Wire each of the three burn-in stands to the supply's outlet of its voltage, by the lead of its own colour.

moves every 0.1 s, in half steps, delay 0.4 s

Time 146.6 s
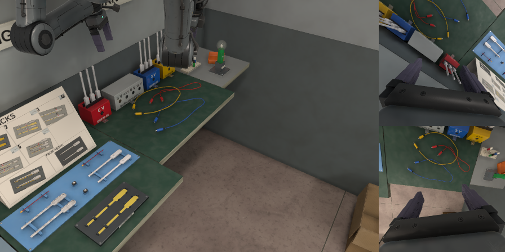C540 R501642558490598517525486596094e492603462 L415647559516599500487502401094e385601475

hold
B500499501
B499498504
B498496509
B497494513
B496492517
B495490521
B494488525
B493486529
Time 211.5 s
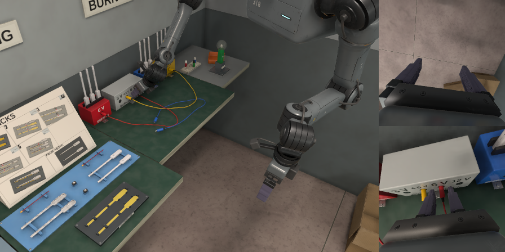C540 R437719579445575537556501583031e503610608 L562686405486599507556502583094e626640468

R505488496
R511476491500496500500
R516474488502486499500
R519478483502478499500
R521484479500470500500
R521490479500466500500
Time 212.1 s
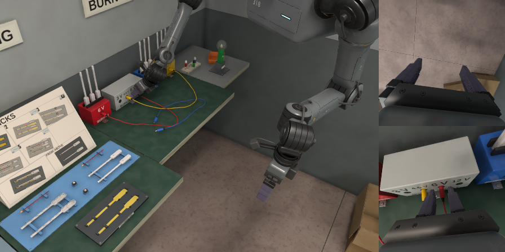C540 R437718579445575537556501583031e503609608 L561686406486599507556502583094e626640468

R520494480500464500500
R521498479498464501500
R520498477500464503500
R520500477501464502500
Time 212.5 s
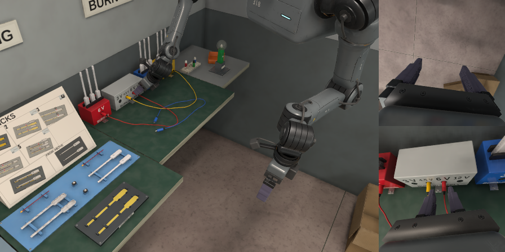C540 R441713575440575528542500591031e501603612 L561686406486599507556502583094e626640468

R520502477500464500500
R520502477500466500500
R520500477500466500500
R522500476500464500500
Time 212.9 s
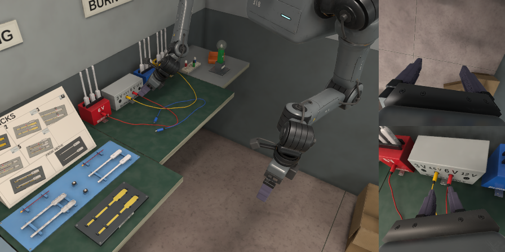C540 R446712571434574511516500599031e501599614 L561686406486599507556502583094e626640468

R520502477500464500500
R521502479499464498500
R520500477498464501500
R520500477498466501500
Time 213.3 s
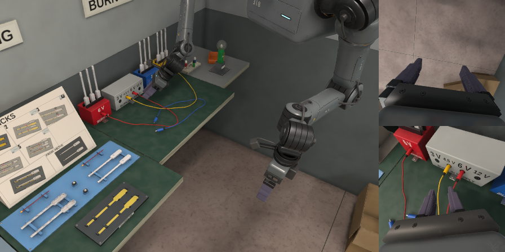C540 R450712565434574493489500599031e501597616 L561686406486599507556502583094e626640468

R522502476500466500500
R520502477500464500500
R520502477500464500500
R520502477500464500500
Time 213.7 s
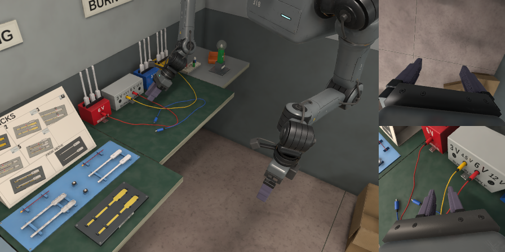C540 R455712560438574475462500592031e501595617 L561686406486599507556502583094e626640468

R520500477500464500500
R520502477499466498500
R519504478499466498500
R519508478500466500500
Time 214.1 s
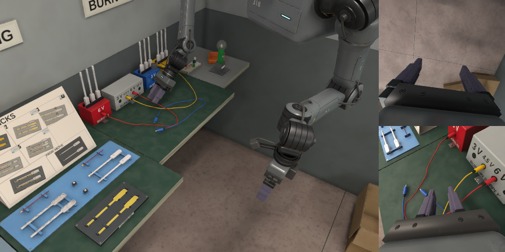C540 R460713555447574459439500579031e501594617 L561686406486599507556502583094e626640468

R518510481500470500500
R515514483500474500500
R508514491500482500500
R502512496500490500500
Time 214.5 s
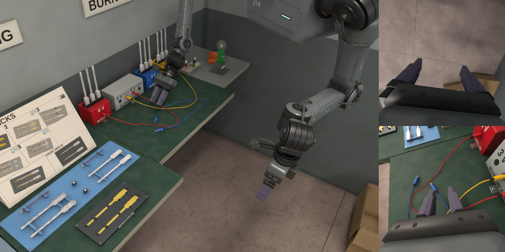C540 R464713550460574446420500559031e500592617 L561686406486599507556502583094e626640468

R502508499
hold
hold
hold
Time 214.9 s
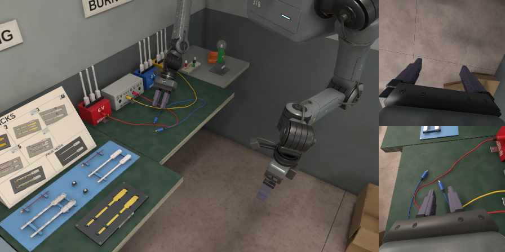C540 R467716546471574439410500543031e499594615 L561686406486599507556502583094e626640468

R492516486
R486532473
R485538464
R485536471
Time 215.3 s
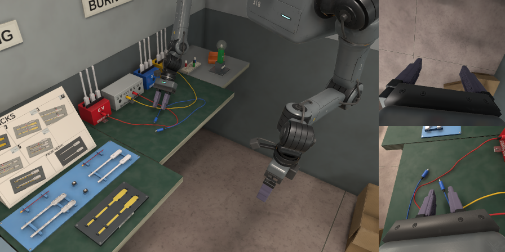C540 R467717546472574439409500541031e499595615 L561686406486599507556502583094e626640468

R491528482
R497516492
R499506498
hold
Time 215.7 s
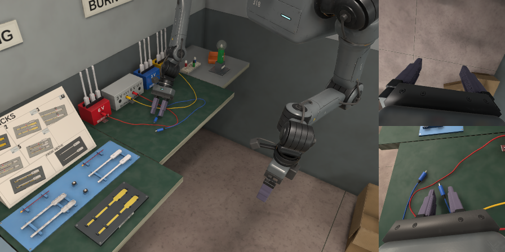C540 R464724540472574439409500541031e498601611 L561686405486599507556502583094e626640468

hold
R500500500500500500469
hold
hold
hold
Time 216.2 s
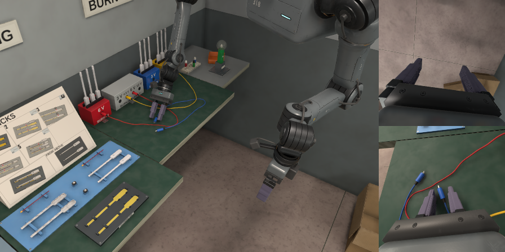C540 R464727539472574439409500541031e498606608 L561686406486599507556502583094e626640468

hold
hold
hold
hold
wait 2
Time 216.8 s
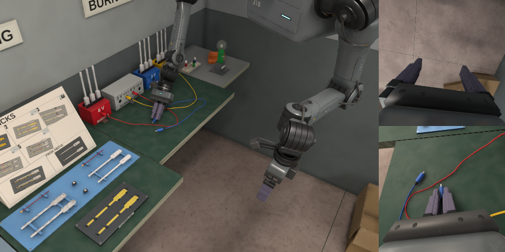C540 R464727539472574439409500541011e498606608 L561686406486599507556502583094e626640468

R500488500500502500500
R500474500500506500500
R497468502500514500500
R495468504500522500500
R495468504500530500500
R492470503500534500500
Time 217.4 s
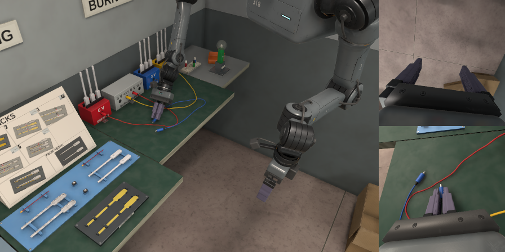C540 R464726539472574439409500542011e498605608 L562686405486599507556502583094e626640468

R489476506500536500500
R483478508500536500500
R479484509500536500500e497498500
R477490510500534500500
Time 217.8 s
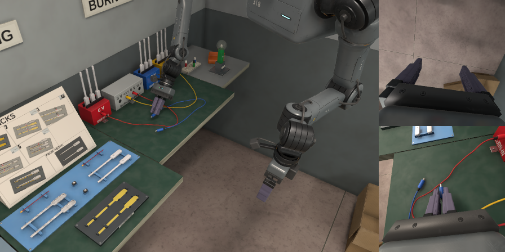C540 R463719539462574444417500556011e499600612 L561686406486599507556502583094e626640468

R475494510498534501500
R474498512500536500500
R474500512500536500500
R474500512500536500500
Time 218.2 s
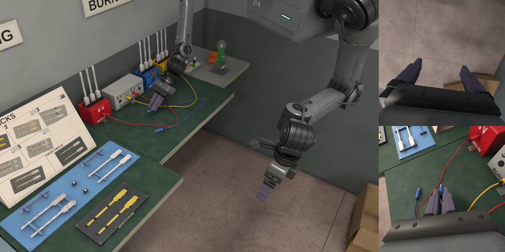C540 R459714541449574457436500577011e500599613 L561686406486599507556502583094e626640468

R474500512500536500500
R474498512500534500500
R474498512500534500500
R473500514503536500500
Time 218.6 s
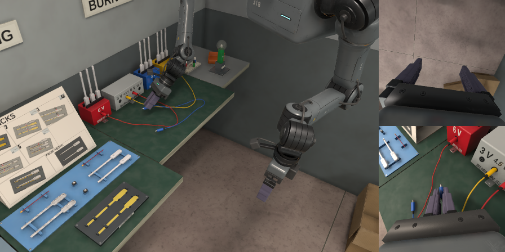C540 R454713544439574472458501591011e500602612 L561686406486599507556502583094e626640468

R474500512503536500500
R475500510500536500500
R474500512500536500500
R474502515500536500500
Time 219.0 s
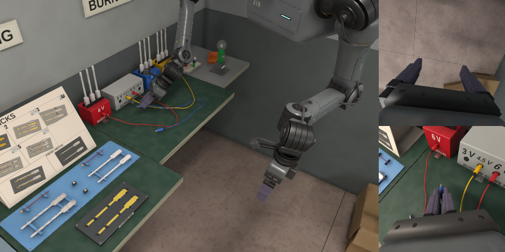C540 R448713546434574489484501599011e500606609 L561686406486599507556502583094e626640468

R474504512500534500500
R474504512500534500500
R477506513500534500500
R478510514500534500500
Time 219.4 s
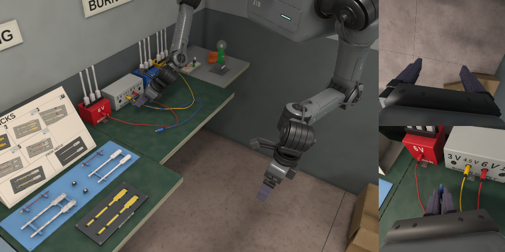C540 R442713549434574508513500599011e501610606 L562686406486599507556502583094e626640468

R480510513500530500500
R483510511500524500500
R486510508500516500500
R489508506500510500500
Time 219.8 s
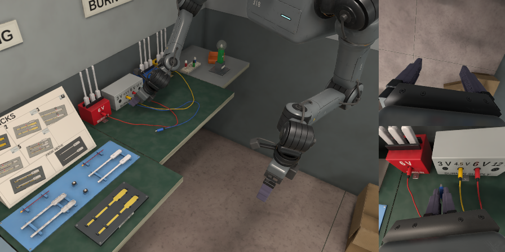C540 R436714552438574525538500592011e502617601 L561686406486599507556502583094e626640468

hold
hold
R500500500500500500500
hold
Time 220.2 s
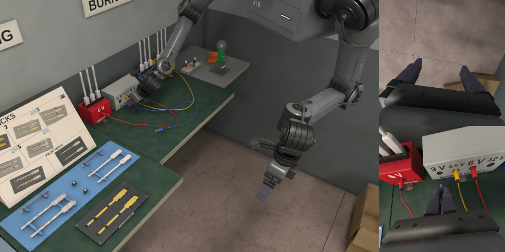C540 R433717555444574537555500584011e504622595 L561686406486599507556502583094e626640468

R498500501
R488504507
R477506515
R473504518
R475502517
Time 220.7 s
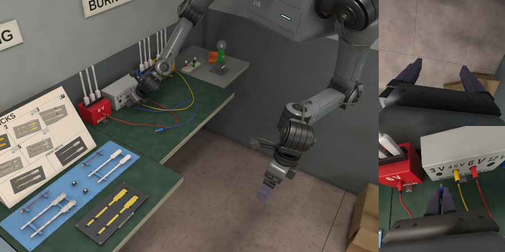C540 R432717555445574538557500582011e504623594 L561686406486599507556502583094e626640468

R483500513
R487500510
R489500509
R489498509
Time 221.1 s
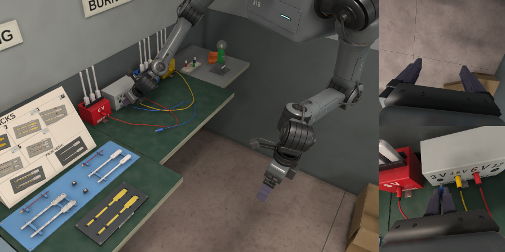C540 R427718558445574538557500582011e503623594 L561686406486599507556502583094e626640468

hold
R490498507
hold
hold
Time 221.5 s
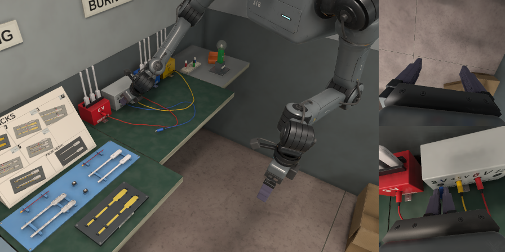C540 R425718560445575537556500583011e503623594 L562686405486599507556502583094e626640468

R486496511
R481494517
R476492521
R471490525
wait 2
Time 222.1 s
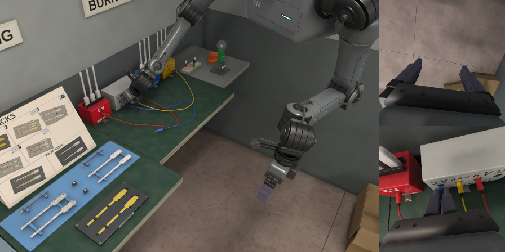C540 R424718560445575537556500583011e503623594 L562686405486599507556502583094e626640468

R477490520
hold
R479492519
R490496510
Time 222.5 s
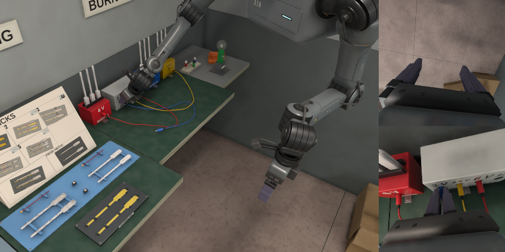C540 R423718561446576536556500583011e503623594 L562685405486599507555502583094e626640468

R500498500
R503500498
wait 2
R504500499500500500521
hold
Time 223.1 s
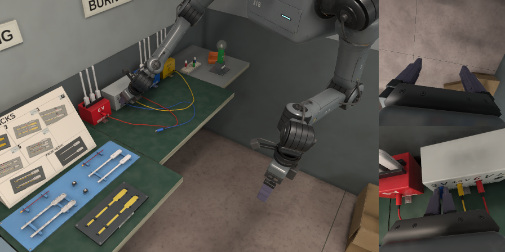C540 R423718561445575537556500583011e503623594 L561686405486599507556502583094e626640468

hold
hold
hold
hold
hold
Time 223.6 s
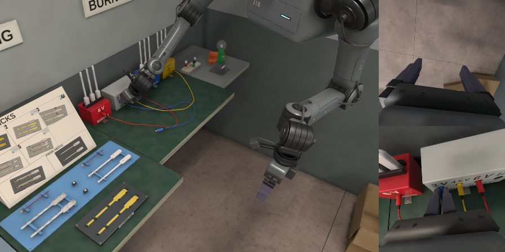C540 R423718561444574538557500582011e502623593 L561686406486599507556502583094e626640468

hold
R505488496
R513476490500498500500
R527472482500488500500
R541474471501478502500
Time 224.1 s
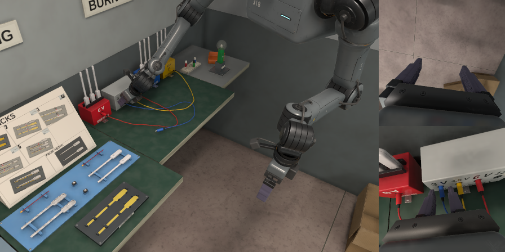C540 R424718560445574538557500582032e503623594 L561686406486599507556502583094e626640468

R553482464501472502500
R559492459500466500500
R563500457500464500500
R564502458501464502500
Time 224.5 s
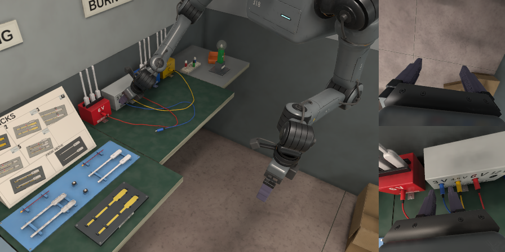C540 R427714558443574535553500585032e503620597 L561686405486599507556502583094e626640468

R563502457501464502500
R562502460501464502500
R562502460500464503500
R564504458498464501500
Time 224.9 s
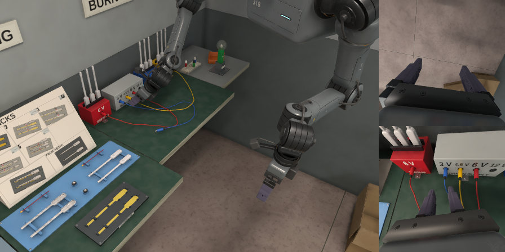C540 R440712550436574521531500595032e500613603 L561686406486599507556502583094e626640468

R563504457498466501500
R563502457501464502500
R563502457501464502500
R561504458498466501500
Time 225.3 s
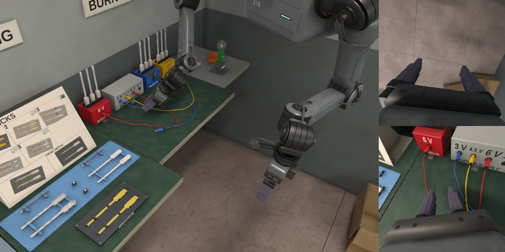C540 R454712540431573503503500600032e498612602 L561686406486599507556502583094e626640468

R553510464498470501500
R542516473498476501500
R525518483500484500500
R511518491500492500500
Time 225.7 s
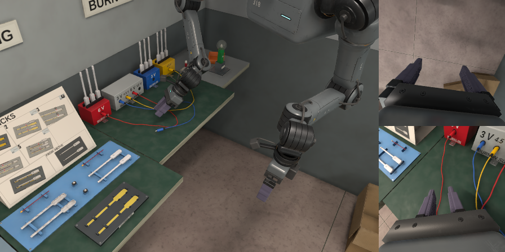C540 R468712531433572484476499597032e499614601 L561686406486599507556502583094e626640468

R503510498500496500500
hold
R498500501
hold
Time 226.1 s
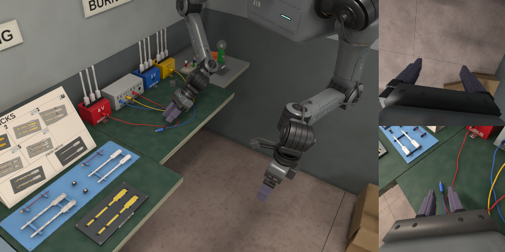C540 R478715525436572471459500591032e501617599 L562686406486599507556502583094e626640468

R496502498
R484516492
R470530488
R468538484
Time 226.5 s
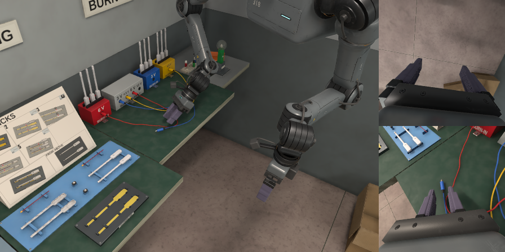C540 R478717524437572470457500590032e501617599 L561686406486599507556502583094e626640468

R472538486
R483528491500498500500
R492516496
R497506500
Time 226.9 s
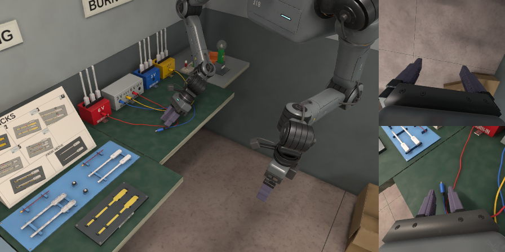C540 R475720523437571470457500590032e500619597 L561686406486599507556502583094e626640468

hold
hold
R500500500500500500468
hold
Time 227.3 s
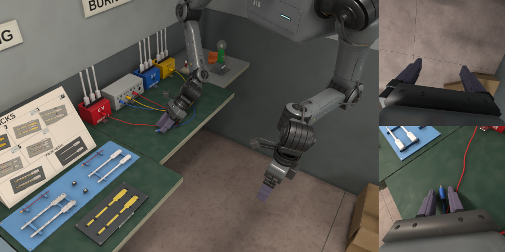C540 R470727521437571470456500590032e500621593 L561686406486599507556502583094e626640468

hold
hold
hold
hold
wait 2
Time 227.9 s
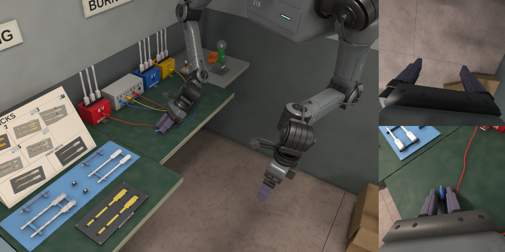C540 R470727521437571469456500590017e500621593 L561686406486599507556502583094e626640468

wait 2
R500486500
R500470503500504500500
R498450517500512500500
R498438534500520500500
R500452566500528500500
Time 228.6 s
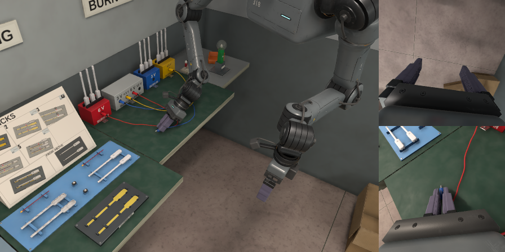C540 R470727521437571469456500590011e500621593 L561686406486599507556502583094e626640468

R502474594500534500500
R505490608500538500500
R503498612500538500500
R501500610501536502500
